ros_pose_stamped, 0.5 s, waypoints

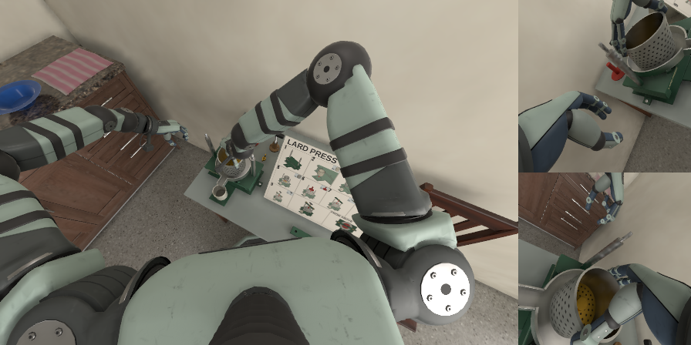R 482 56 155, 1 1 -100, 91 41 2, 81, tips 14 -21 98, 18 98 100, 4 96 102, -11 93 101. L 572 248 171, 1 1 -100, -56 83 0, 34, tips 12 -16 105, 20 -63 106, 5 -62 105, -8 -34 55. Base. Head -8 64. Camera 117 -6 738, 43 -6 -90, -14 -99 0
right_pose: {position: {x: 0.4823, y: 0.0562, z: 0.1550}, orientation: {x: 0.544, y: 0.839, z: 0.009, w: 0.001}}
right_gripper: {position: 0.0806}
right_thumb: {thumb_x: 0.0140, thumb_y: -0.0209, thumb_z: 0.0979}
right_index: {index_x: 0.0182, index_y: 0.0982, index_z: 0.1001}
right_middle: {middle_x: 0.0035, middle_y: 0.0957, middle_z: 0.1020}
right_ring: {ring_x: -0.0110, ring_y: 0.0927, ring_z: 0.1009}
left_pose: {position: {x: 0.5715, y: 0.2485, z: 0.1713}, orientation: {x: -0.292, y: 0.956, z: 0.001, w: 0.006}}
left_gripper: {position: 0.0342}
left_thumb: {thumb_x: 0.0123, thumb_y: -0.0159, thumb_z: 0.1048}
left_index: {index_x: 0.0200, index_y: -0.0628, index_z: 0.1058}
left_middle: {middle_x: 0.0048, middle_y: -0.0624, middle_z: 0.1054}
left_ring: {ring_x: -0.0083, ring_y: -0.0341, ring_z: 0.0552}
base: {forward: 0.0000, left: 0.0000, turn_left: 0.000}
head: {pan: -0.140, tilt: 1.118}

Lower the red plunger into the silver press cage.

right_pose: {position: {x: 0.4797, y: 0.0342, z: 0.2394}, orientation: {x: 0.544, y: 0.839, z: 0.007, w: 0.002}}
right_thumb: {thumb_x: 0.0131, thumb_y: -0.0251, thumb_z: 0.0942}
right_index: {index_x: 0.0173, index_y: 0.1040, index_z: 0.0947}
right_middle: {middle_x: 0.0035, middle_y: 0.1037, middle_z: 0.0960}
right_ring: {ring_x: -0.0103, ring_y: 0.1045, ring_z: 0.0927}
left_pose: {position: {x: 0.5714, y: 0.2483, z: 0.1716}, orientation: {x: -0.292, y: 0.956, z: 0.004, w: 0.007}}
left_thumb: {thumb_x: 0.0124, thumb_y: -0.0157, thumb_z: 0.1048}
left_index: {index_x: 0.0199, index_y: -0.0621, index_z: 0.1058}
left_middle: {middle_x: 0.0047, middle_y: -0.0617, middle_z: 0.1054}
left_ring: {ring_x: -0.0083, ring_y: -0.0341, ring_z: 0.0547}
base: {forward: -0.0003, left: 0.0001, turn_left: 0.000}
head: {pan: -0.140, tilt: 1.117}
